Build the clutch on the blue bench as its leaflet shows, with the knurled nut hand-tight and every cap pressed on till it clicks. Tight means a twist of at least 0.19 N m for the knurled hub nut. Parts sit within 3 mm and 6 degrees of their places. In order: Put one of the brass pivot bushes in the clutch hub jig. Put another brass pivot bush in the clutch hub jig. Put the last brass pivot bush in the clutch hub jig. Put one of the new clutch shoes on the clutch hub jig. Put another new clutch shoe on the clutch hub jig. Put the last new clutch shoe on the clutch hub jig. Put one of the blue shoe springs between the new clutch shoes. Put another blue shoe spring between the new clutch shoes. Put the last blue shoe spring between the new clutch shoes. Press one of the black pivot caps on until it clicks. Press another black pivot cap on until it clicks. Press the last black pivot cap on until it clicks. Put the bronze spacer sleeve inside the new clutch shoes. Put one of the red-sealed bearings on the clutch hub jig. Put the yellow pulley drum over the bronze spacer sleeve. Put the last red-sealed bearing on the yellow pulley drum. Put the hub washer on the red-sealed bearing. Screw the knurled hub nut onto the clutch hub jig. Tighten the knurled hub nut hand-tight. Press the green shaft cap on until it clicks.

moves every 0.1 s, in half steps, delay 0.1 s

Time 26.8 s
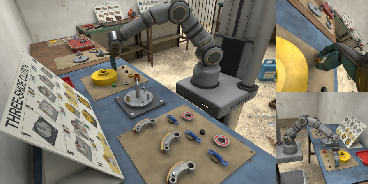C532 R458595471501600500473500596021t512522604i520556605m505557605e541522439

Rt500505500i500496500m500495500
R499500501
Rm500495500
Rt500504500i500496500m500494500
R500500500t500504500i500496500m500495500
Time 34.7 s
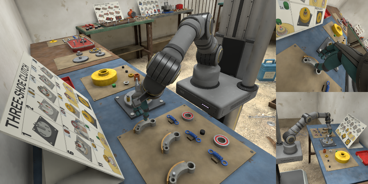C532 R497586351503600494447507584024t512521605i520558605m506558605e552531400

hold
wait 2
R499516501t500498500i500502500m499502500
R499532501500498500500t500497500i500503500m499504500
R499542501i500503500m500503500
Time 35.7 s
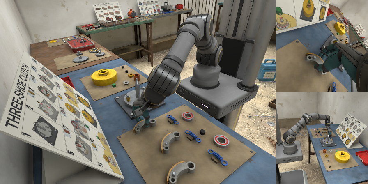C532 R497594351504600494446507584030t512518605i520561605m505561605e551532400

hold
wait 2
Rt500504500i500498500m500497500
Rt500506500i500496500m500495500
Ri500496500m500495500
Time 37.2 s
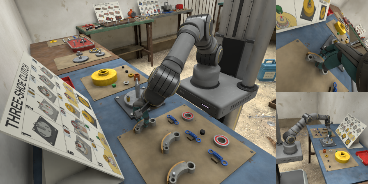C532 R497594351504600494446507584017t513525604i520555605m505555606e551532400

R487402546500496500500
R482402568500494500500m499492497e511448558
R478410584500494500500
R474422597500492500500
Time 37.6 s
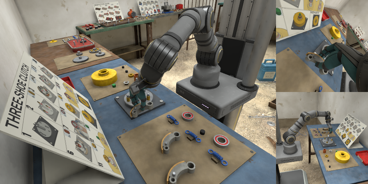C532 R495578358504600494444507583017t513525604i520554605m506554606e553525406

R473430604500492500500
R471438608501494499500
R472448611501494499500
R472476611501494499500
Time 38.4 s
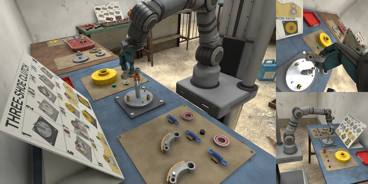C532 R486566394504600494437507577017t513525604i520554605m505554606e563511428

R498572514500496500500
R500544506
R499522501
hold
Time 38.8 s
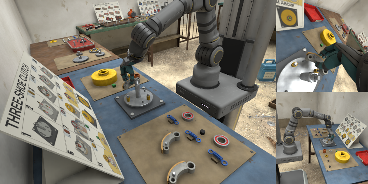C532 R485579397505600495435507576017t513525604i520554605m505554606e562511428

Rt500513496
hold
hold
R501502501499498507500
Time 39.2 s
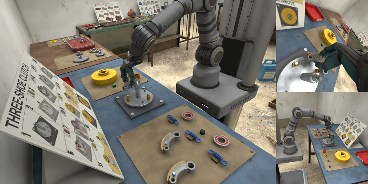C532 R485581397505600495435507576017t513525604i520554605m505554606e562511428

R503508500496494513500
R503514500
R501518501497498506500
R499518501
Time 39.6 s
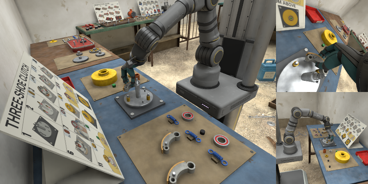C532 R485582397499600493433505574017t513525604i520554605m505554606e564511429

R499516501
R500516500
R500516500
R500518500
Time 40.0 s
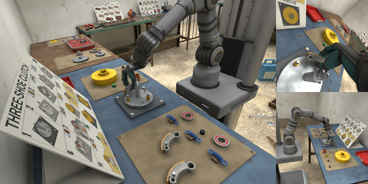C532 R485585397499600493433504574017t513525604i520554605m505554606e564511428

R499518501
hold
hold
R500500500
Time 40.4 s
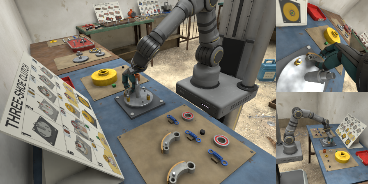C532 R485589397499600493433504574017t513525604i520554605m505554606e563511428

hold
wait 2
R499500501t500510497i499495499m500494498
Rt500503499i500498499m500498499
Rt500499500i500501500m500501500
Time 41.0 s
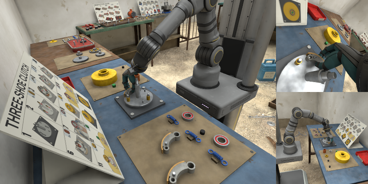C532 R485589397499600493433504574017t512524604i520554605m505554606e563511428

R500498500t500499500i500502500
R500494500t500499500i500502500m500502500
R500486500t500498500i500503500m500503500
R500462500m500503500
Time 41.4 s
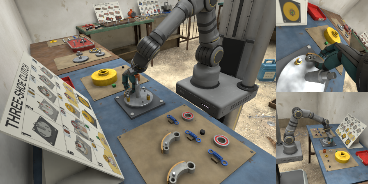C532 R485589397499600493433504574021t512522605i520556605m505556606e563511428

R500436500500498500500t500498500i500501500
R503408491
R509392479501496499500
R521398451501494499500
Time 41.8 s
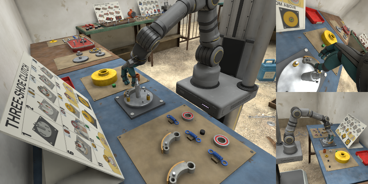C532 R485576396498600493432504573025t512521604i520558605m505559606e566510430

R534420427501494496500i500501500
R542460404501494496500
R548496391501494496500
R551524386500494497500
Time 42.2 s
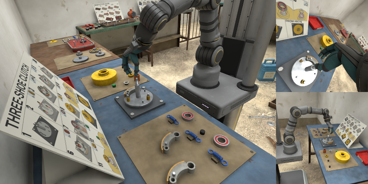C532 R490564385500600493430505571026t512520604i520559605m505559606e566511427

R552536384500494497500
R551542386500494497500
R552544387500494497500
R551544388500492497500
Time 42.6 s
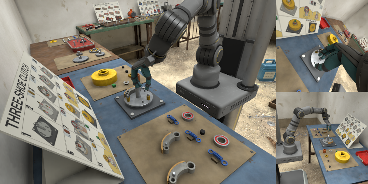C532 R500569365502600494427506569026t512520604i520559605m505559606e562515418

R551544388500492497500
R548548391500494497500
R547550398500496497500
R538550420501496499500
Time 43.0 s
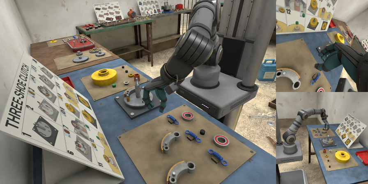C532 R509577345504600495425506566026t512520604i520559605m505559606e559523404

R527544443
R512532470e494528478
R504516487499498499500e493512493
Re494502503
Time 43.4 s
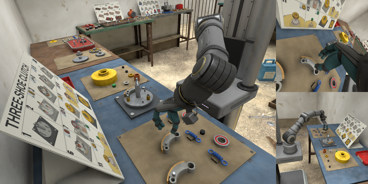C532 R515585333505600496424506564026t512520604i520559605m505559606e558533394

R499500501
hold
hold
R499516501t500497500i500502500m500502499
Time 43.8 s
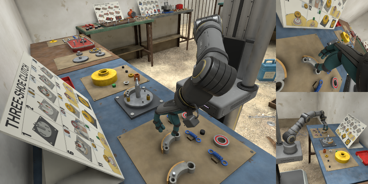C532 R515586332506600496423507564026t512520604i520559605m505559606e558533395

R500530500
R500542500m500502500
R500540500
R499530501
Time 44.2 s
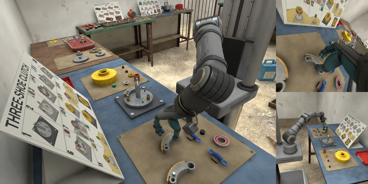C532 R515593332506600496423507564030t512518604i520561605m505561605e557534394

R499520501
R499510501
hold
hold
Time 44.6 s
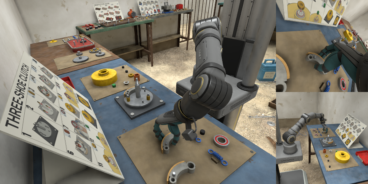C532 R515595332506600496423507564031t512518604i520561605m505561605e557535394

hold
Rt501503500i500498500m500497500
Rt501506500i500496500m500495500
Ri500496500m500494500
Rt500505500i500496500m500494500
Rt500504500i500496500m500494500
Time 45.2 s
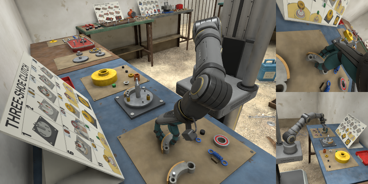C532 R515595332506600496423507564021t513523604i520557605m505556606e557534394

Rt500499500i500496500m500499499
Ri500495500m500500499
Rt500504499i500499500m500497499
R499492501499498501500t501511497i499498499m500494498
R492476512499486501500t501516496i499496498m500492498
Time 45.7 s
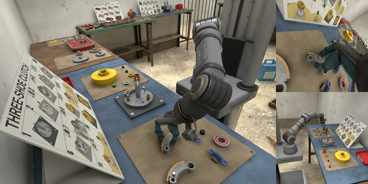C532 R515595332506600496423507564019t513522605i520554606m505554605e557534394

R485458524500470500500i499495498
R476452543500450500500m499492497
R467456555500436500500i499494498
R465466560500428500500
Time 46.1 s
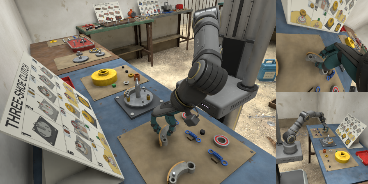C532 R511588338506600497409507541017t513525604i520554605m505554606e558524404

R465472560500424500500
R465476560500424500500
R466478559500424500500
R467478557500424500500
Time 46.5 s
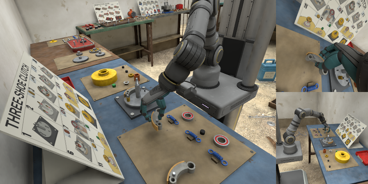C532 R505584349507600500400507495017t513524604i519554605m505554605e562514420

R467480557500424500500
R467480557500424500500
R465482557500426500500
R465482557500426500500
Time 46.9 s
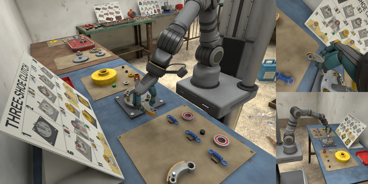C532 R500582357507600503411507456017t513524604i519554605m505554605e565510428

R463482559500424500500
R462482563500422500500
R461486565499424501500
R465496557499432501500
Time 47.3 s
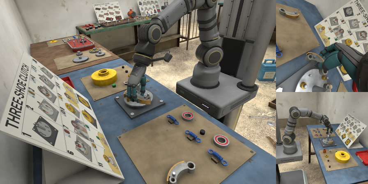C532 R494579368505600506439507421017t513524604i519554605m505554605e565509434

R471508547500444500500t499513496i500495499e455514527
R481512529500466500500
R492510514
hold
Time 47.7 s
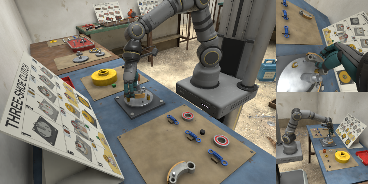C532 R489580376502600506466507406017t512524604i520554605m505554606e559511439

R500500500501498499500
hold
hold
hold
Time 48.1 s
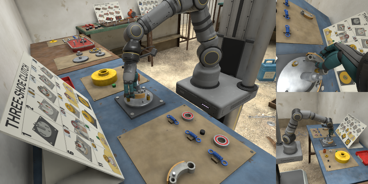C532 R489580376502600507467507406017t512524604i520554605m505554606e558512439

R501504501494498497500
R501508501490498493500
R499514501
R499516501
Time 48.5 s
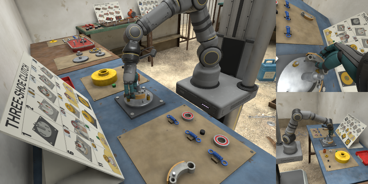C532 R489582376505600503468505405017t512524604i520554605m505554606e557512440

R499518501499500499500
R500516500
R500516500
R500516500
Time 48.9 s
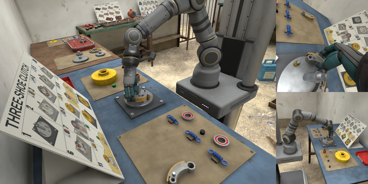C532 R489585376506600502468504405017t512524604i520554605m505554606e555513440

R500518500
R499518501
R499512501
hold
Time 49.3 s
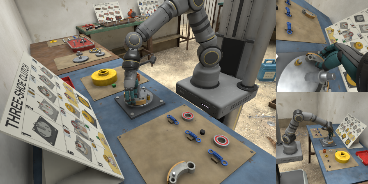C532 R489589376506600502468504405017t512524604i520554605m505554606e554513440

hold
R500498500
Rt501513496m500491496
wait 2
R500500500t500507498i500497499m500496498
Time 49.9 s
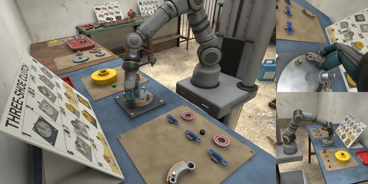C532 R489589376506600502468504405017t513524604i520554605m505554605e554513440

Rt499500500i500501500m499500500
Rt500499500m500501500
R499496501t500499500i500502500m500502500
R499494501t500498500i500502500m500502500
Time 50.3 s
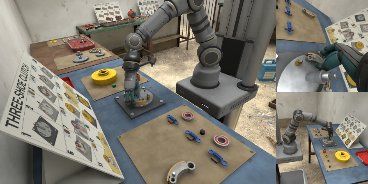C532 R489589376506600502468504405020t512522605i520555605m505555606e554513440

R500486500t500498500i500503500m500503500
R503468494500496500500t500498500i500502500
R508452480497492500500m500502500
R523454447496482502500
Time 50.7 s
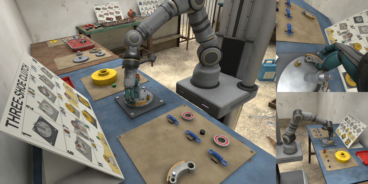C532 R490585375505600502469504405025t512521605i520558605m505558606e555513440

R538470414492470503500
R547486393490460504500m501500500
R550496387489458503500
R550500387489456503500
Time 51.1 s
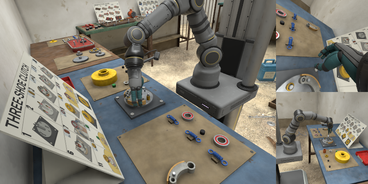C532 R496580360503600498487499401025t512520605i520558605m505559606e553514438

R547504390487456502500
R547504393487454502500
R544504393486456500500
R547504393486456500500
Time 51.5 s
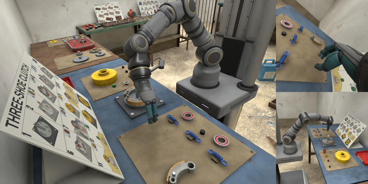C532 R506581338504600492519491402025t512520605i520558605m506559606e542522429

R547504390487456499500
R548508389487458499500
R545512391489460497500
R537520411490468499500
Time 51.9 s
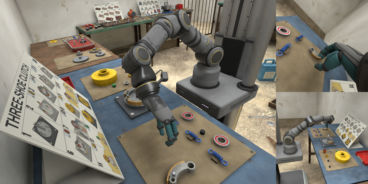C532 R514582318508599486544484411025t512520605i520558605m506559606e535535414

R527526437493478499500
R513522466494488500500
R505514486
hold
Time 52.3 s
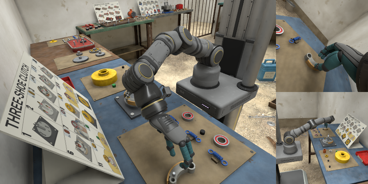C532 R518586309510598484552481417025t512520605i520558605m506559606e535543405

hold
hold
R497514500t500498500i500503500m500502500
R499530499t500497500
R499540499m500502500
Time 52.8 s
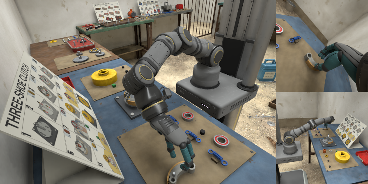C532 R518588309510598484553481417027t512519605i520559605m506559606e535545405

R499538501
R499530501
R499520501
hold
